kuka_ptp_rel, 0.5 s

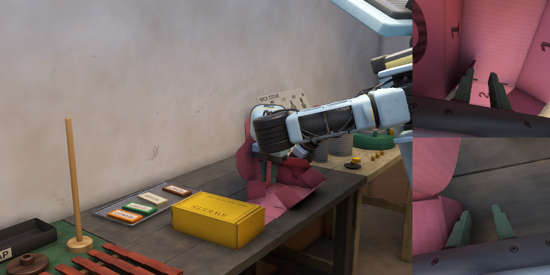R joints 88 31 -94 106 37 -75 85, 521 -107 41, 50 1 -86, -1 -100 -2, 36. L joints 93 27 -87 92 74 -85 -26, 500 107 75, 2 0 -100, -100 4 -2, 26. Torso joints 459. Base. Camera -174 1370 572, 58 -78 -24, -81 -59 -2

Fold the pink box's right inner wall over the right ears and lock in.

R: PTP_REL {A1 -0.48, A2 1.67, A3 0.08, A4 0.47, A5 -0.45, A6 0.87, A7 -0.49}
R: GRIP(6.9)
L: PTP_REL {A1 0.04, A2 0.07, A3 0.03, A4 0.06, A5 0.02, A6 -0.01, A7 -0.02}
